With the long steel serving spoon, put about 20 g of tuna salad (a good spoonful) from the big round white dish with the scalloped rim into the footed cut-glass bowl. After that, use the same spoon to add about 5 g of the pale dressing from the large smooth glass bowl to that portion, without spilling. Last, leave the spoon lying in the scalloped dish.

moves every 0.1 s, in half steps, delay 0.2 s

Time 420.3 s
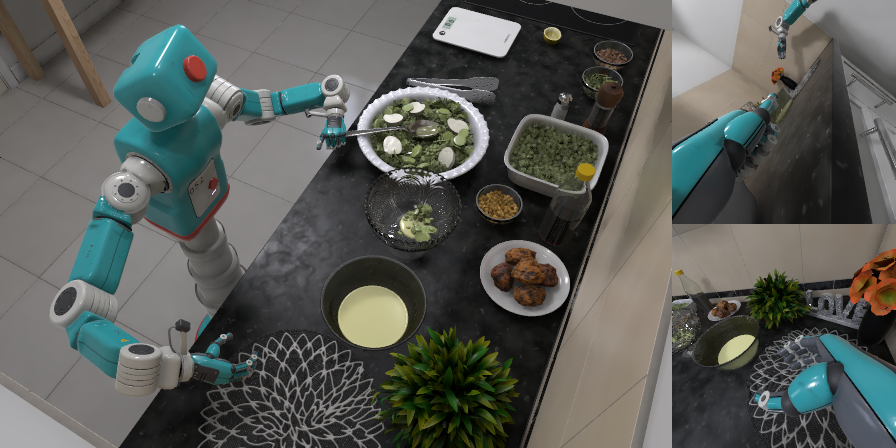C554 R452707339541550576578523442041t510506582i514556582m503556582r492556581l482558572e385704356 L486747478499583445503555583000t536434551i515469537m503470535r492472532l480472531e440739512

hold
hold
hold
hold
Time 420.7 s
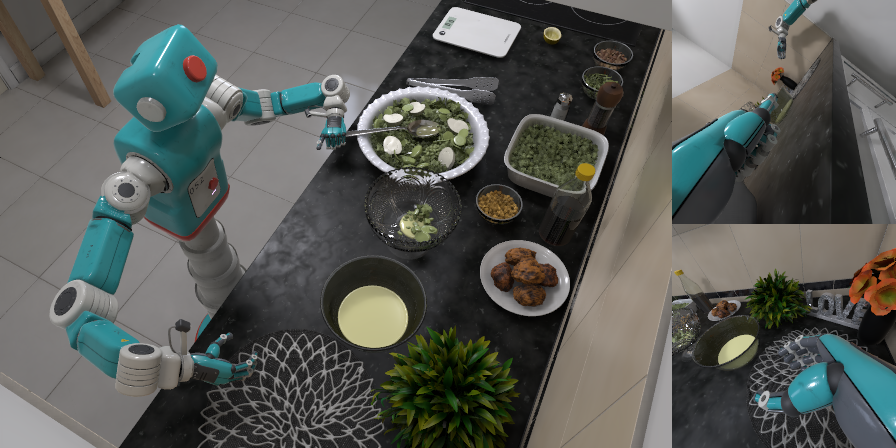C554 R452707339541550576578523442041t510506582i514556582m503556582r492556581l482558572e385704356 L486747478499583445503555583000t536434551i515469537m503470535r492472532l480472531e440739512

hold
hold
hold
hold
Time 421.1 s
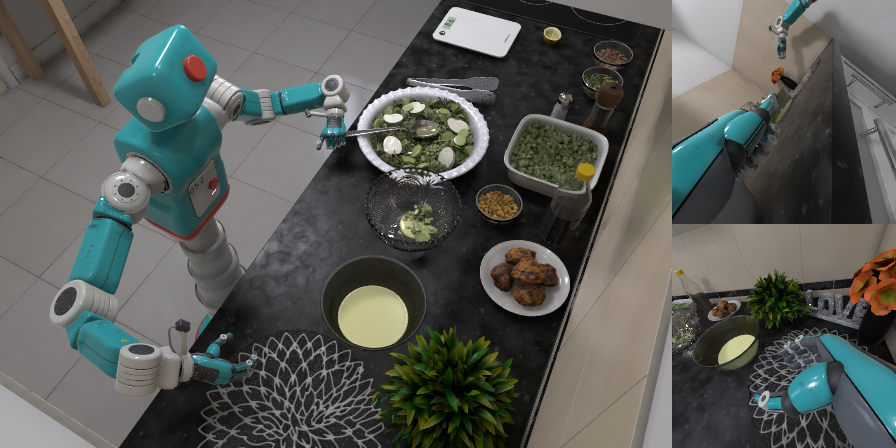C554 R452707339541550576578523442041t510506582i514556582m503556582r492556581l482558572e385704356 L486747478499583445503555583000t536434551i515469537m503470535r492472532l480472531e440739512

hold
hold
hold
hold
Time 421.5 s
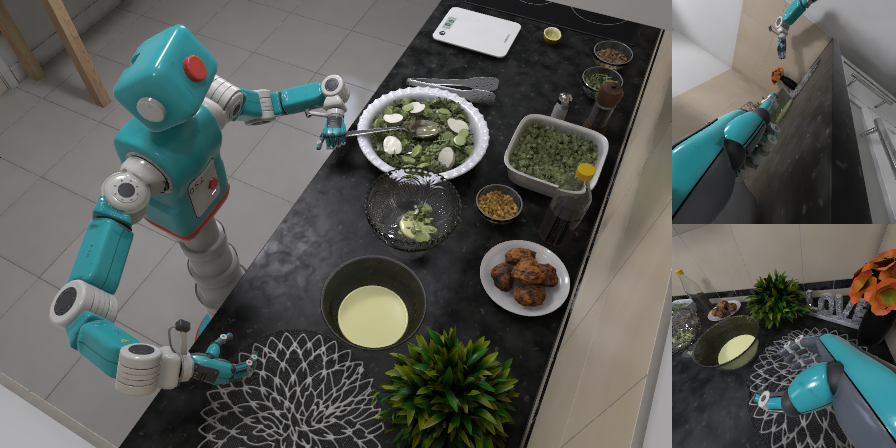C554 R452707339541550576578523442041t510506582i514556582m503556582r492556581l482558572e385704356 L486747478499583445503555583000t536434551i515469537m503470535r492472532l480472531e440739512

hold
L500498500500500500500
L500498500498502502500
L500498500499502504500
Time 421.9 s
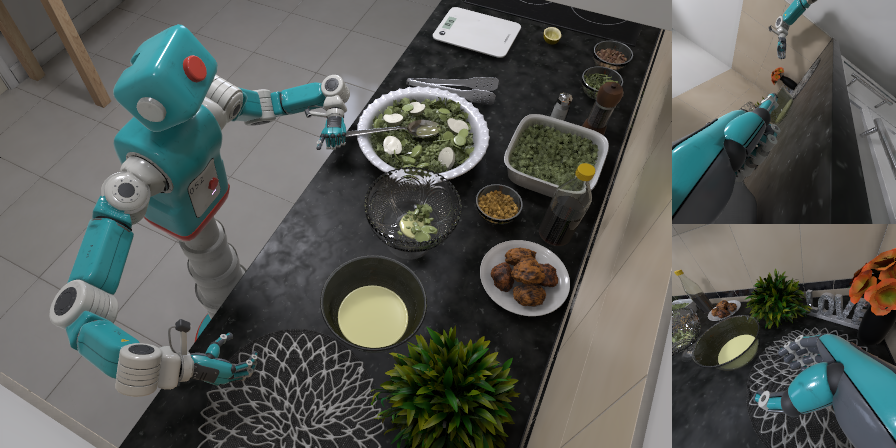C554 R452707339541550576578523442041t510506582i514556582m503556582r492556581l482558572e385704356 L486747478499583445503555583000t536434551i515469537m503470535r492472532l480472531e440739512

L500498502
L500498502500500502500
hold
hold
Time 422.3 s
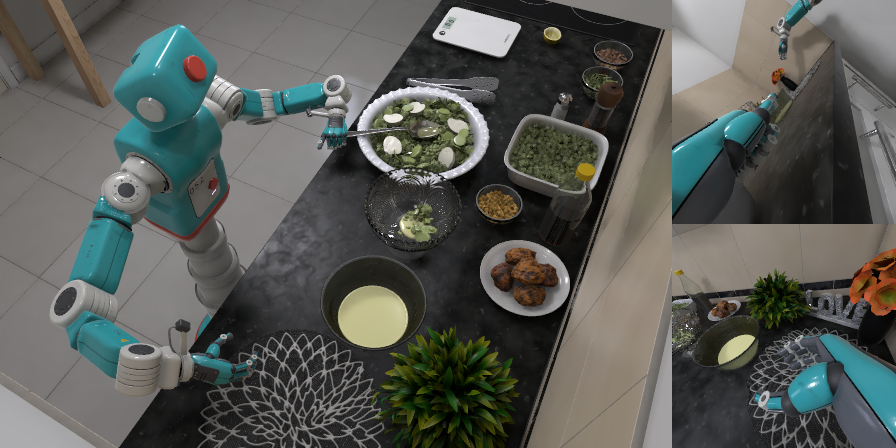C554 R452707339541550576578523442041t510506582i514556582m503556582r492556581l482558572e385704356 L487747477496583445502556583000t536434551i515469537m503470535r492472532l480472531e441738512

hold
hold
hold
hold
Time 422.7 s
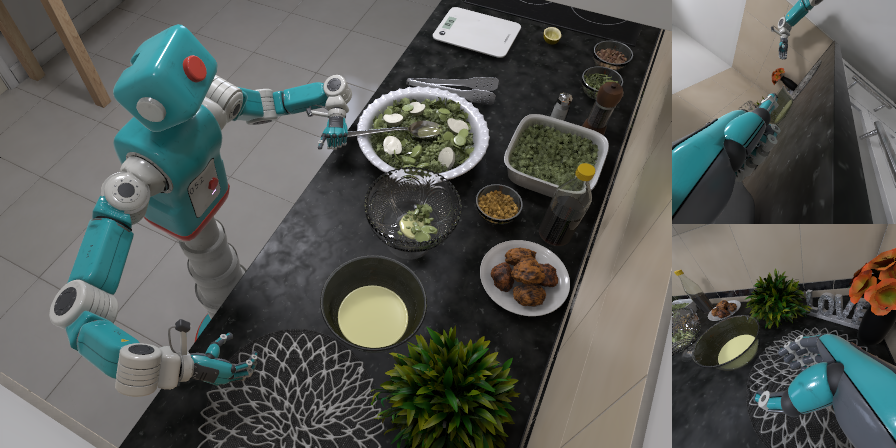C554 R452707339541550576578523442041t510506582i514556582m503556582r492556581l482558572e385704356 L487747477496583445502555583000t536434551i515469537m503470535r492472532l480472531e441738512

hold
hold
hold
hold
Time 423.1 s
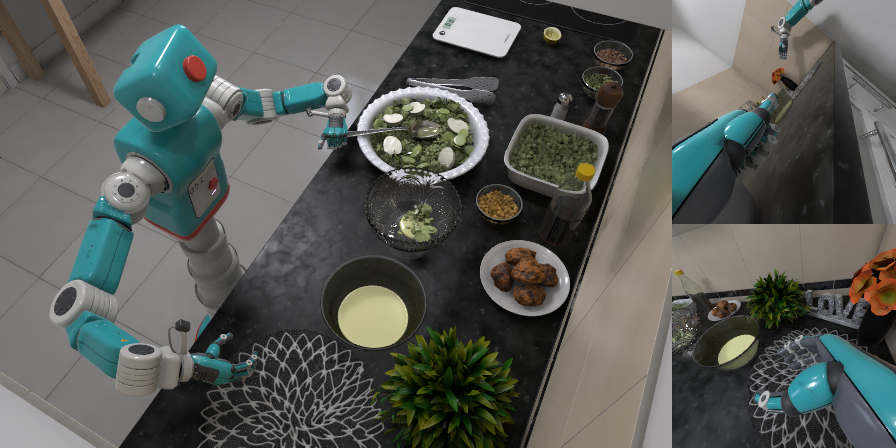C554 R452707339541550576578523442041t510506582i514556582m503556582r492556581l482558572e385704356 L487747477496583445502555583000t536434551i515469537m503470535r492472532l480472531e441738512

hold
hold
hold
hold
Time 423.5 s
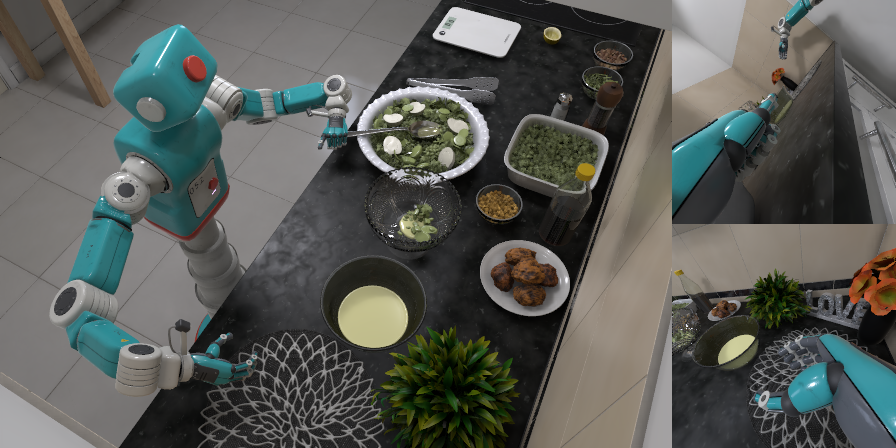C554 R452707339541550576578523442041t510506582i514556582m503556582r492556581l482558572e385704356 L487747477496583445502555583000t536434551i515469537m503470535r492472532l480472531e441738512

hold
hold
hold
hold
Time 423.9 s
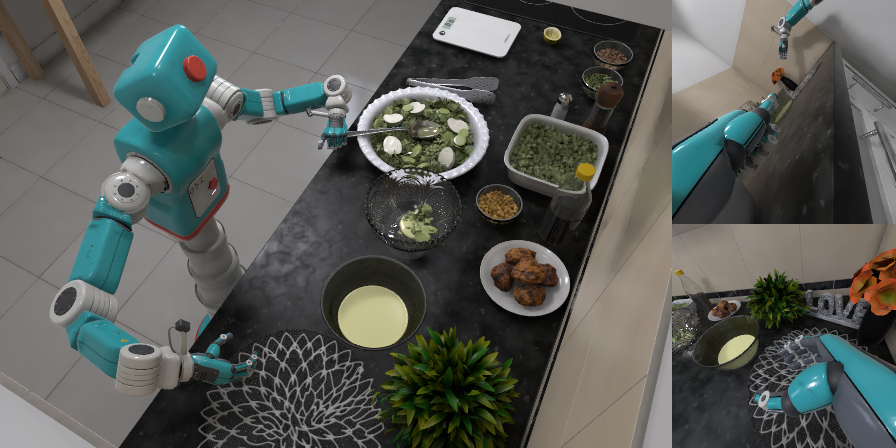C554 R452707339541550576578523442041t510506582i514556582m503556582r492556581l482558572e385704356 L487747477496583445502555583000t536434551i515469537m503470535r492472532l480472531e441738512

hold
hold
hold
hold
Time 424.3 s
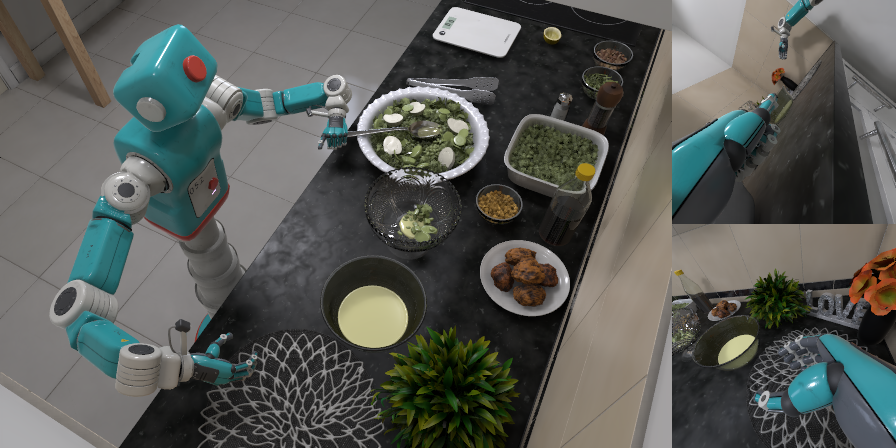C554 R452707339541550576578523442041t510506582i514556582m503556582r492556581l482558572e385704356 L487747477496583445502555583000t536434551i515469537m503470535r492472532l480472531e441738512

hold
hold
hold
Lt501500500i500499497m500498497r500498498
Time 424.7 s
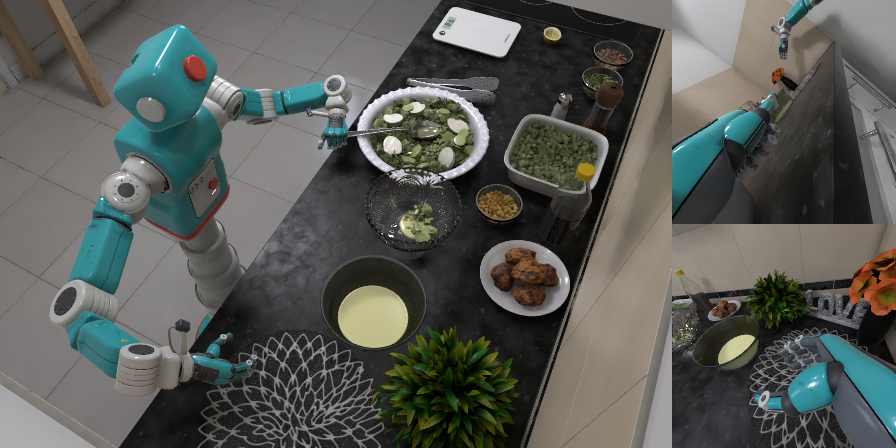C554 R452707339541550576578523442041t510506582i514556582m503556582r492556581l482558572e385704356 L487747477496583445502555583000t536434551i515469537m503470535r492472532l480472531e441738512

Lt502501500i500501506m500502507r501502507l501501507
Lt504502501i499495522m500496525r501498523l501497520
Li500480531m500477537r500481536l499485527
Lt505502501r499474530l496482521
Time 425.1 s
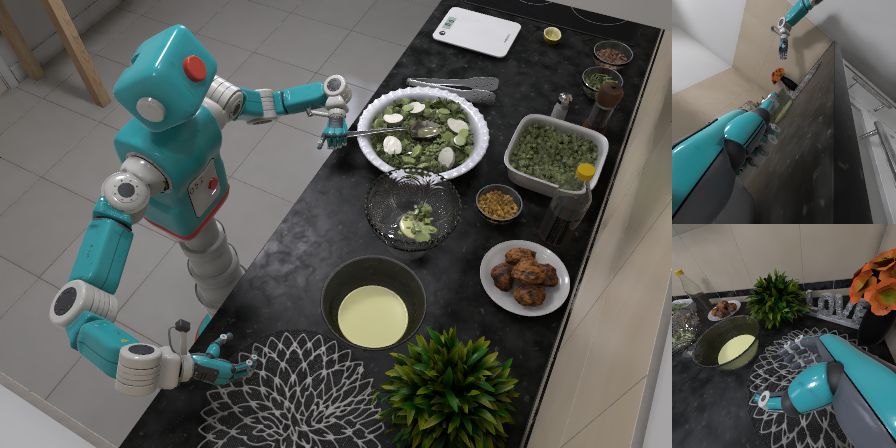C554 R452707339541550576578523442041t510506582i514556582m503556582r492556581l482558572e385704356 L487747477496583445502555583000t537434552i515470540m503472538r492473535l481473534e441738512

Li500485510m500480513r499480513l497487509
Li501492503m500490503r499490503l500493502
Ll500497501
Lr500498501
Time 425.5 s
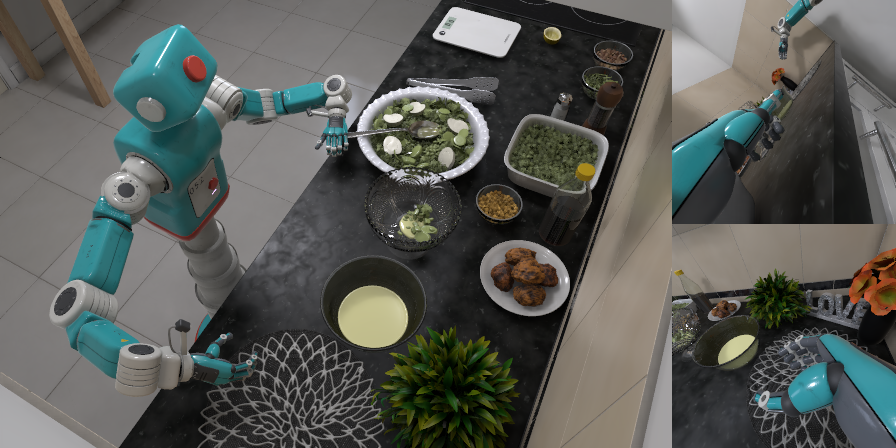C554 R452707339541550576578523442041t510506582i514556582m503556582r492556581l482558572e385704356 L487747477496583445502555583000t543437553i515450569m503448573r492451569l479457559e441738512

Li500499500
hold
hold
hold
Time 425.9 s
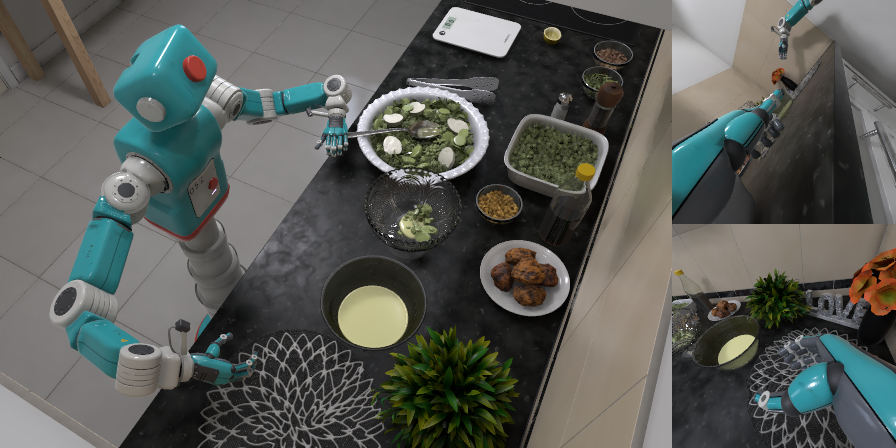C554 R452707339541550576578523442041t510506582i514556582m503556582r492556581l482558572e385704356 L487747477496583445502555583000t543437553i515447570m503445573r491449570l479455560e441738512

hold
hold
hold
hold
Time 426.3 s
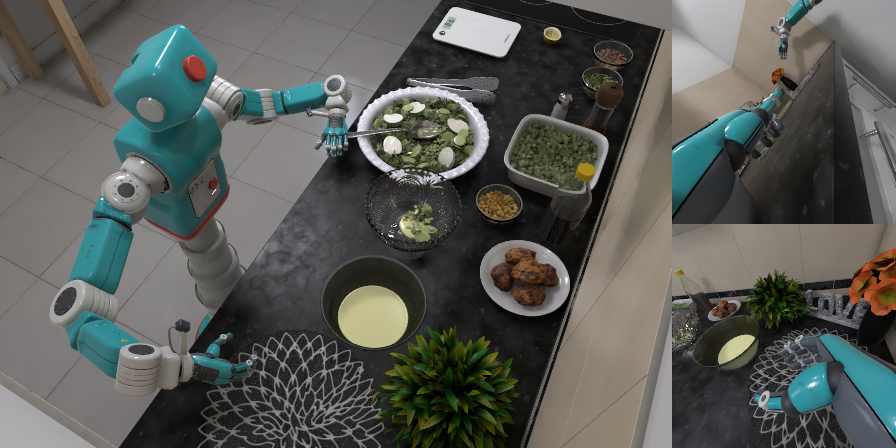C554 R452707339541550576578523442041t510506582i514556582m503556582r492556581l482558572e385704356 L487747477496583445502555583000t543437553i515447570m503445573r491449570l479455560e441738512

hold
hold
hold
hold
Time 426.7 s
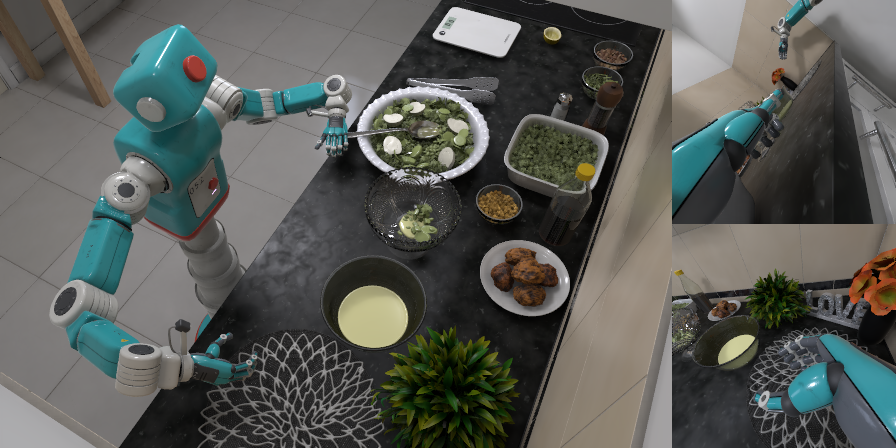C554 R452707339541550576578523442041t510506582i514556582m503556582r492556581l482558572e385704356 L487747477496583445502555583000t543437553i515447570m503445573r491449570l479455560e441738512

hold
hold
hold
hold
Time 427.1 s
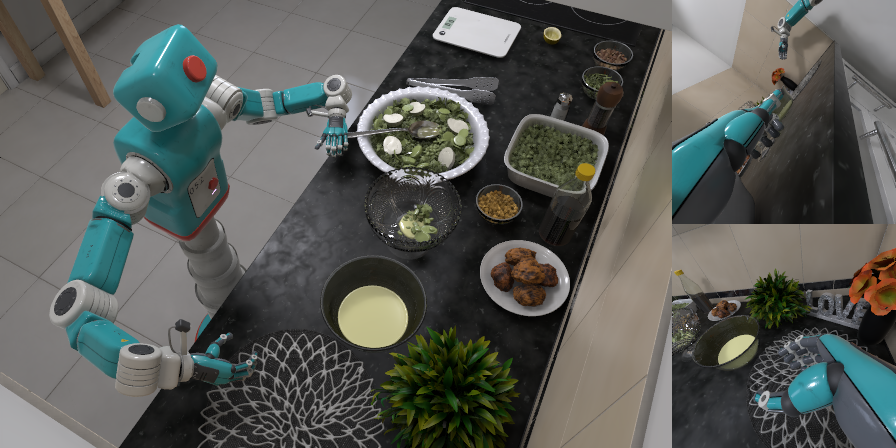C554 R452707339541550576578523442041t510506582i514556582m503556582r492556581l482558572e385704356 L487747477496583445502555583000t543437553i515447570m503445573r491449570l479455560e441738512

hold
hold
hold
hold
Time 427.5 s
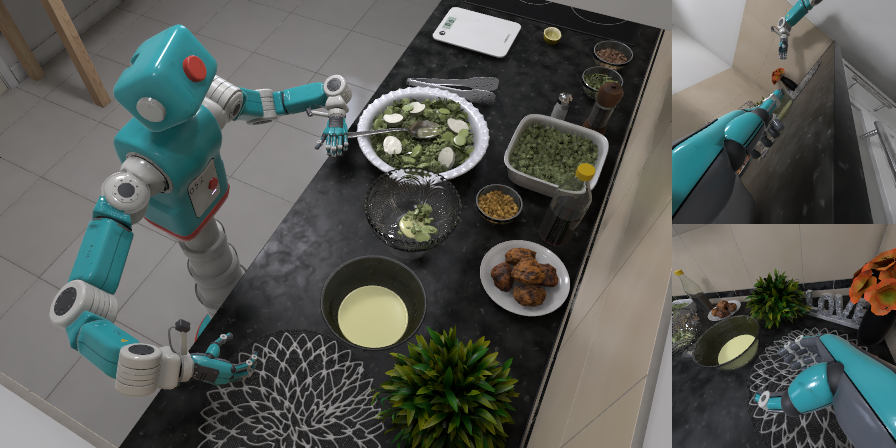C554 R452707339541550576578523442041t510506582i514556582m503556582r492556581l482558572e385704356 L487747477496583445502555583000t543437553i515447570m503445573r491449570l479455560e441738512

hold
hold
hold
hold
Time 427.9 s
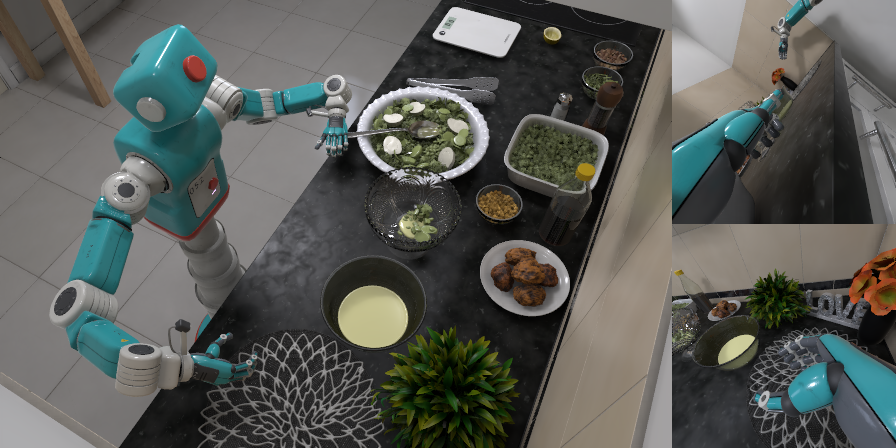C554 R452707339541550576578523442041t510506582i514556582m503556582r492556581l482558572e385704356 L487747477496583445502555583000t543437553i515447570m503445573r491449570l479455560e441738512

hold
hold
hold
hold
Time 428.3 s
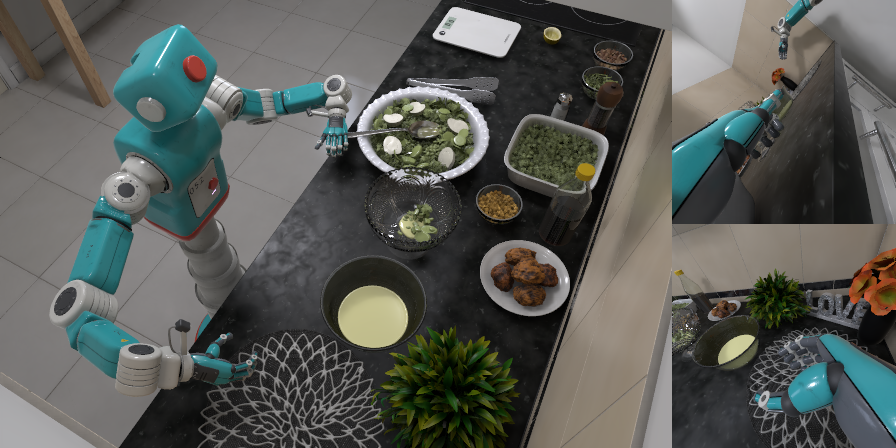C554 R452707339541550576578523442041t510506582i514556582m503556582r492556581l482558572e385704356 L487747477496583445502555583000t543437553i515447570m503445573r491449570l479455560e441738512

hold
hold
hold
hold
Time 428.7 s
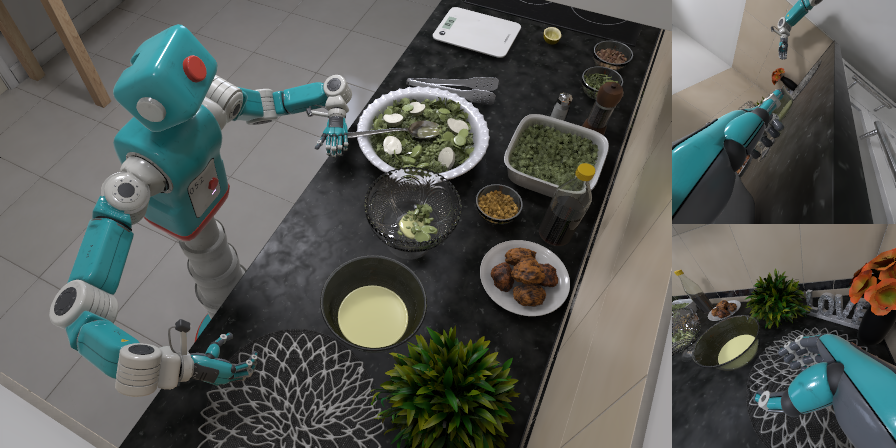C554 R452707339541550576578523442041t510506582i514556582m503556582r492556581l482558572e385704356 L487747477496583445502555583000t543437553i515447570m503445573r491449570l479455560e441738512

hold
hold
hold
hold
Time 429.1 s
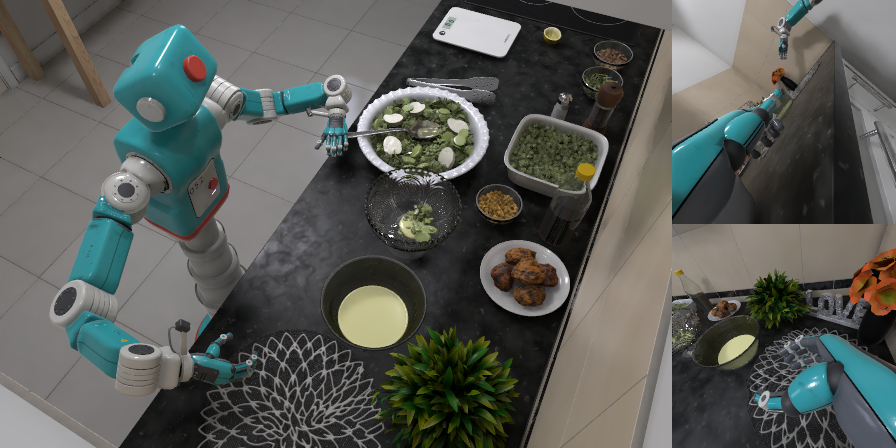C554 R452707339541550576578523442041t510506582i514556582m503556582r492556581l482558572e385704356 L487747477496583445502555583000t543437553i515447570m503445573r491449570l479455560e441738512

hold
hold
hold
hold
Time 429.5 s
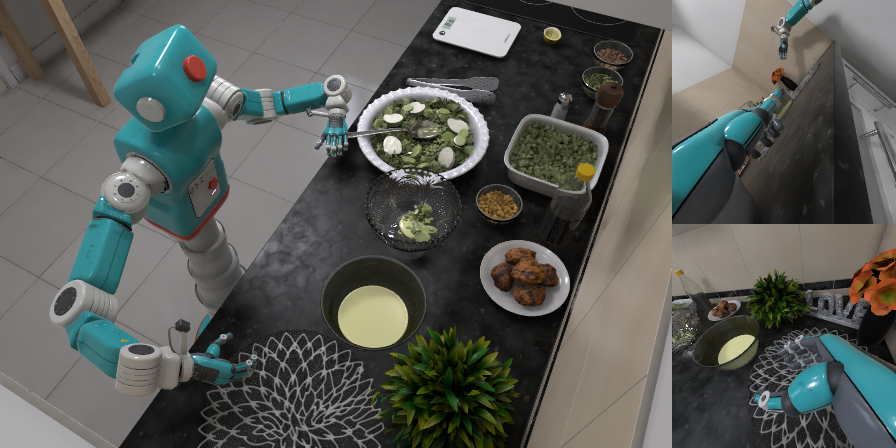C554 R452707339541550576578523442041t510506582i514556582m503556582r492556581l482558572e385704356 L487747477496583445502555583000t543437553i515447570m503445573r491449570l479455560e441738512

hold
hold
hold
hold
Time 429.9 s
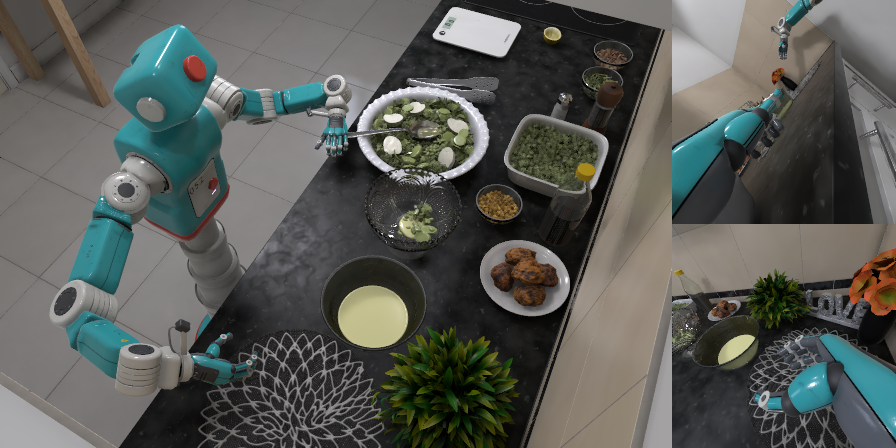C554 R452707339541550576578523442041t510506582i514556582m503556582r492556581l482558572e385704356 L487747477496583445502555583000t543437553i515447570m503445573r491449570l479455560e441738512

hold
hold
hold
hold
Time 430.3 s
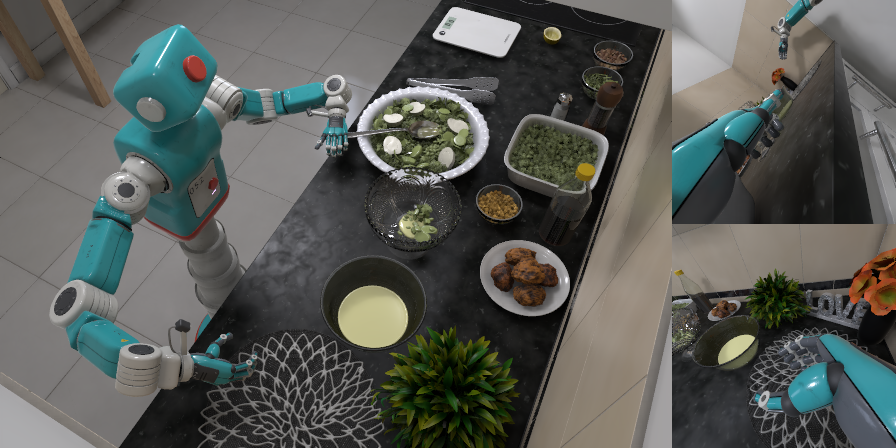C554 R452707339541550576578523442041t510506582i514556582m503556582r492556581l482558572e385704356 L487747477496583445502555583000t543437553i515447570m503445573r491449570l479455560e441738512

hold
hold
hold
hold
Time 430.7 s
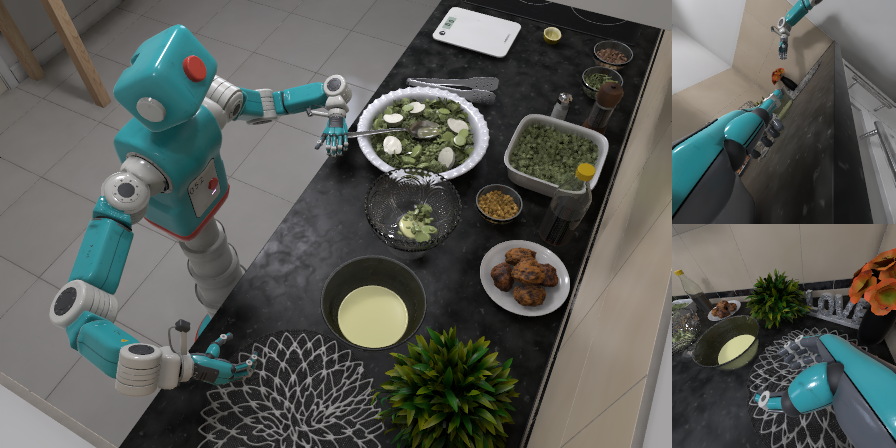C554 R452707339541550576578523442041t510506582i514556582m503556582r492556581l482558572e385704356 L487747477496583445502555583000t543437553i515447570m503445573r491449570l479455560e441738512

hold
hold
hold
hold
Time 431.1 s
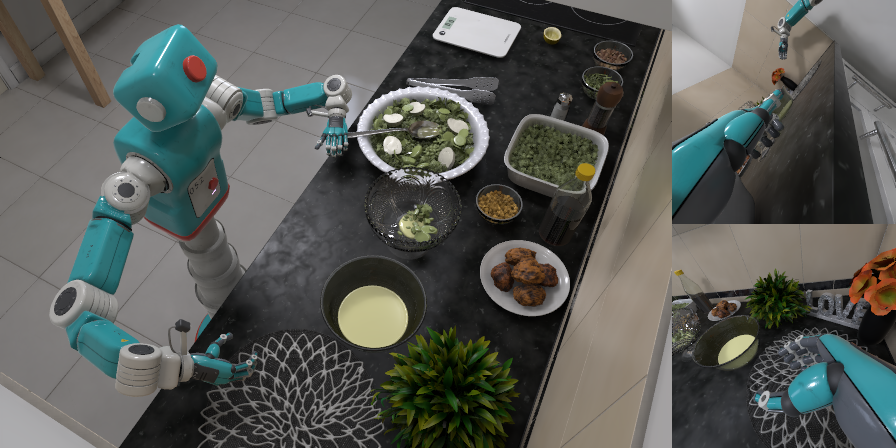C554 R452707339541550576578523442041t510506582i514556582m503556582r492556581l482558572e385704356 L487747477496583445502555583000t543437553i515447570m503445573r491449570l479455560e441738512

hold
hold
hold
hold
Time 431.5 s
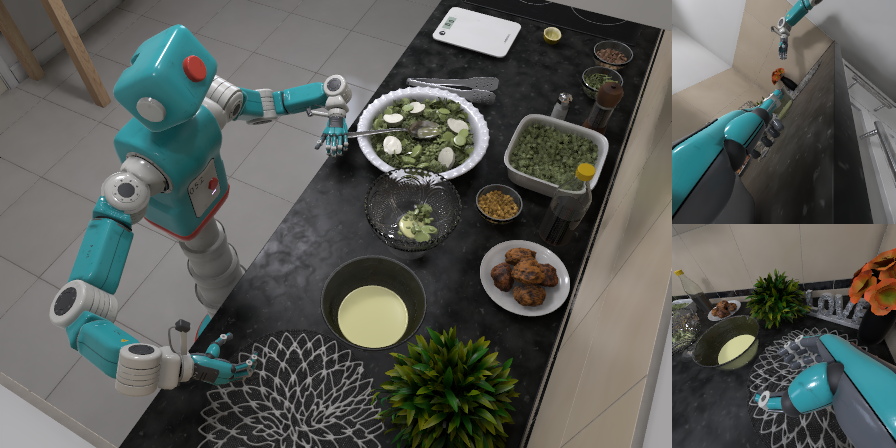C554 R452707339541550576578523442041t510506582i514556582m503556582r492556581l482558572e385704356 L487747477496583445502555583000t543437553i515447570m503445573r491449570l479455560e441738512

hold
hold
hold
hold
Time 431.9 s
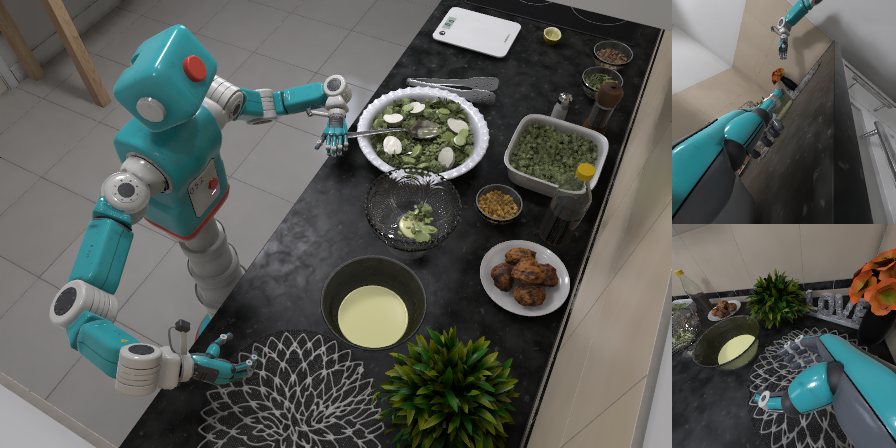C554 R452707339541550576578523442041t510506582i514556582m503556582r492556581l482558572e385704356 L487747477496583445502555583000t543437553i515447570m503445573r491449570l479455560e441738512

hold
hold
hold
hold
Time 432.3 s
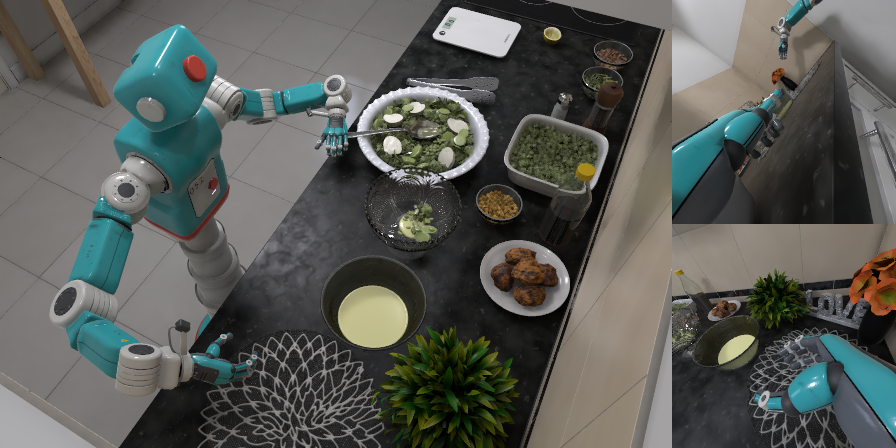C554 R452707339541550576578523442041t510506582i514556582m503556582r492556581l482558572e385704356 L487747477496583445502555583000t543437553i515447570m503445573r491449570l479455560e441738512

hold
hold
L498494500
L496486501
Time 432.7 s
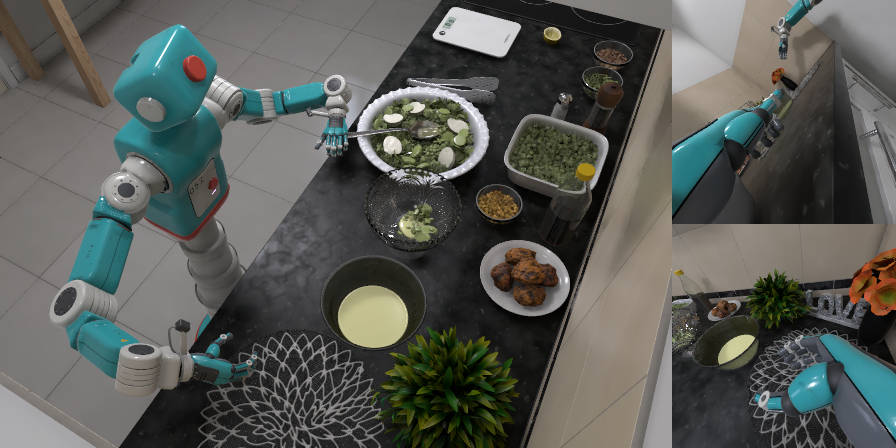C554 R452707339541550576578523442041t510506582i514556582m503556582r492556581l482558572e385704356 L487747477496583445502555583000t543437553i515447570m503445573r491449570l479455560e441738512

L494474499
L491464498
L489454498
L487444499
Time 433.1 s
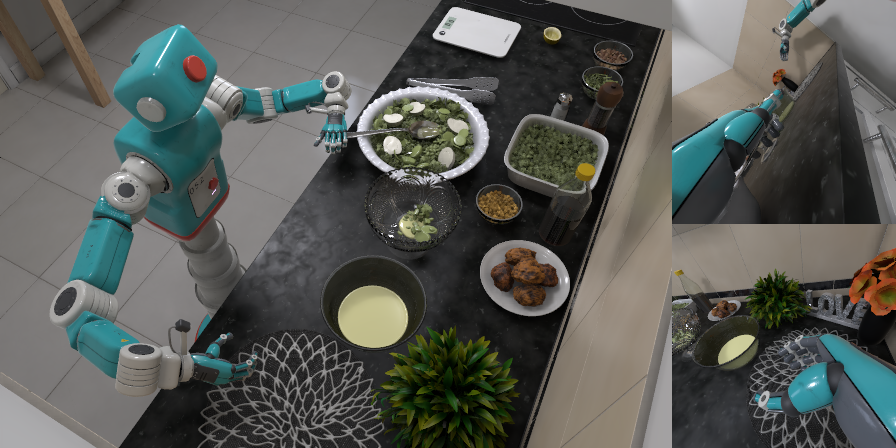C554 R452707339541550576578523442041t510506582i514556582m503556582r492556581l482558572e385704356 L486743477496583445502555583000t543437553i515447570m503445573r491449570l479455560e441738513

L483432498
L481422498
L479420499
L479426499
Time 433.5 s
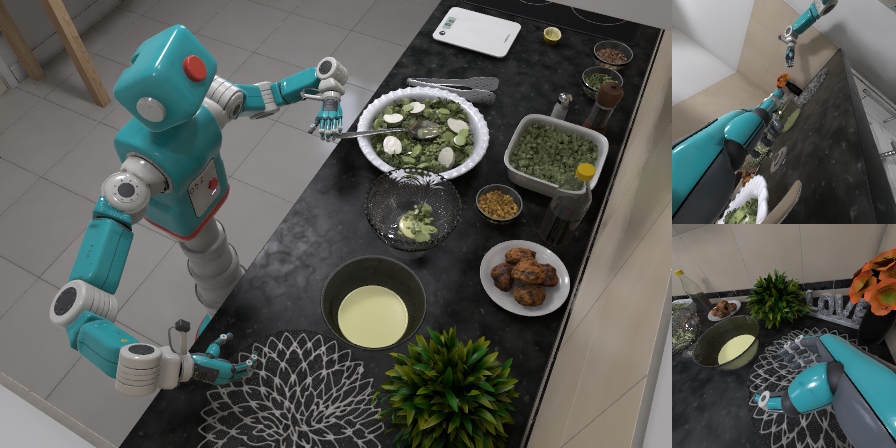C554 R452707339541550576578523442041t510506582i514556582m503556582r492556581l482558572e385704356 L484731477496583445502555583000t543437553i515447570m503445573r491449570l479455560e442735515

L483444498
L489462498
L494482499
L496494501
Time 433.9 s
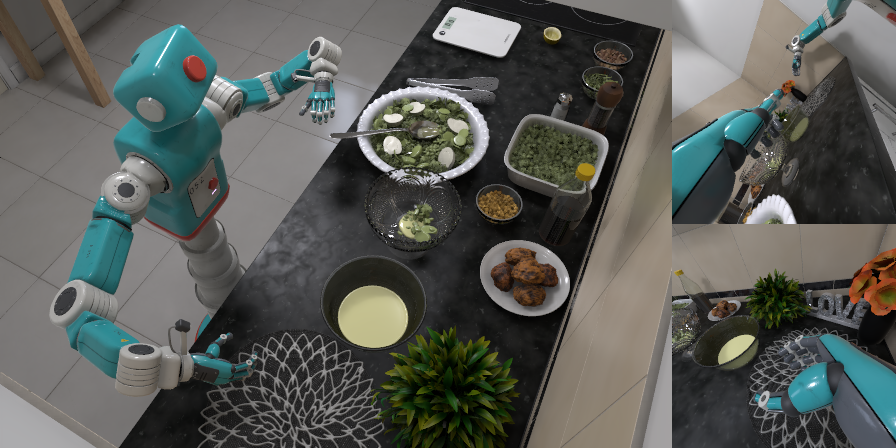C554 R452707339541550576578523442041t510506582i514556582m503556582r492556581l482558572e385704356 L480717476496583445502555583000t543437553i515447570m503445573r491449570l479455560e445731517

hold
hold
hold
hold
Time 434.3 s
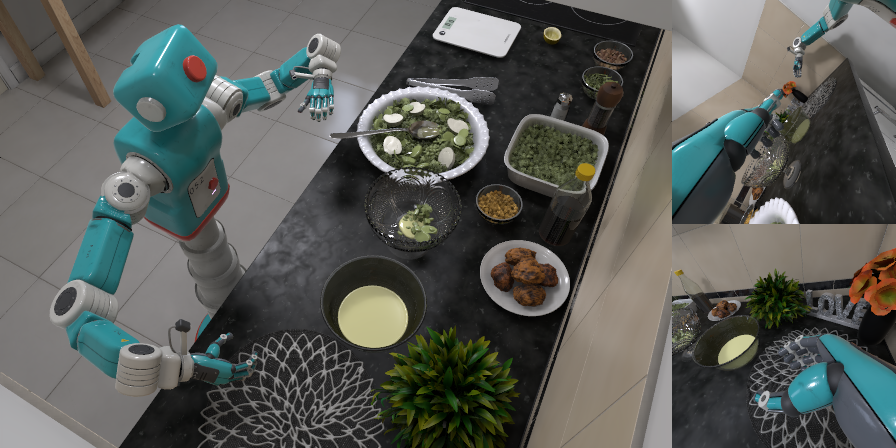C554 R452707339541550576578523442041t510506582i514556582m503556582r492556581l482558572e385704356 L480716476496583445502555583000t543437553i515447570m503445573r491449570l479455560e445730518

hold
hold
hold
hold
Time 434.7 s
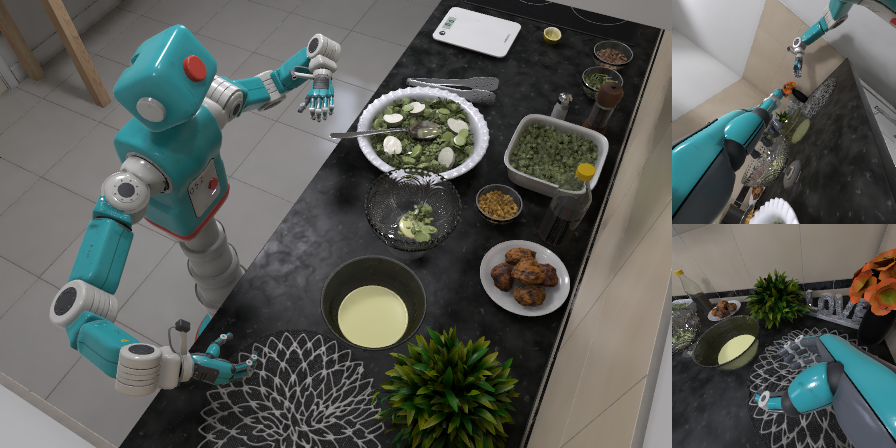C554 R452707339541550576578523442041t510506582i514556582m503556582r492556581l482558572e385704356 L480716476496583445502555583000t543437553i515447570m503445573r491449570l479455560e445730518

hold
hold
hold
hold
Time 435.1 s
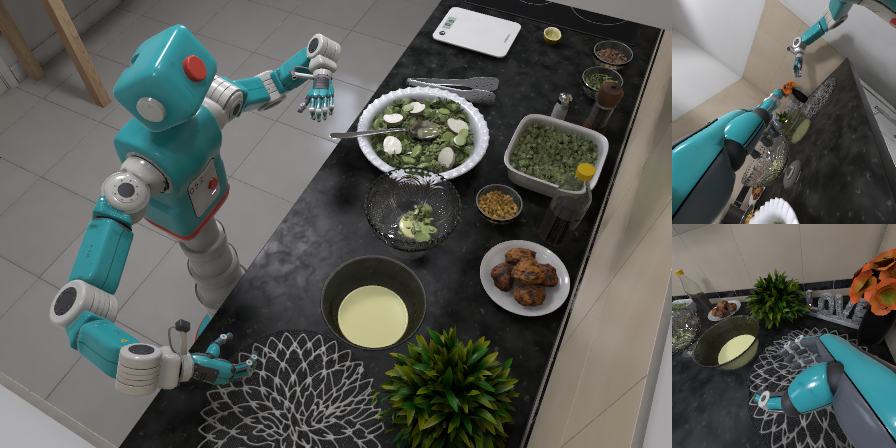C554 R452707339541550576578523442041t510506582i514556582m503556582r492556581l482558572e385704356 L480716476496583445502555583000t543437553i515447570m503445573r491449570l479455560e445730518

hold
hold
hold
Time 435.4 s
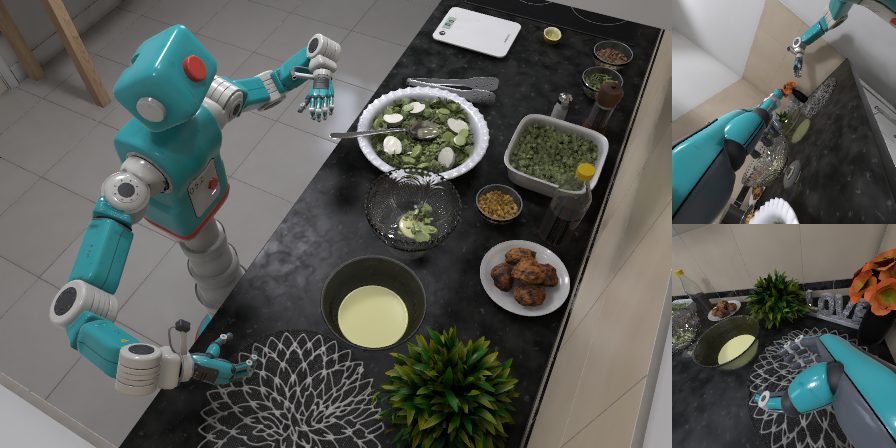C554 R452707339541550576578523442041t510506582i514556582m503556582r492556581l482558572e385704356 L480716476496583445502555583000t543437553i515447570m503445573r491449570l479455560e445730518

hold
hold
hold
hold
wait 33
done
